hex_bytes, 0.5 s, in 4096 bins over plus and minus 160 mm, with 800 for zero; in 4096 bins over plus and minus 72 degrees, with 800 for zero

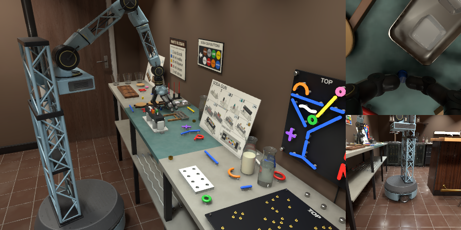R -86 641 1715, 7 100 -4, 86 -8 -50, 8, tips 0 -18 157, 30 111 167, 0 13 160, -30 111 167. Base. Camera 1554, 0 37 93, 100 0 0

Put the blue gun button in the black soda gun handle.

7158A05617FF808796FFF80081B8018007778498007F37FF80076884E800800800
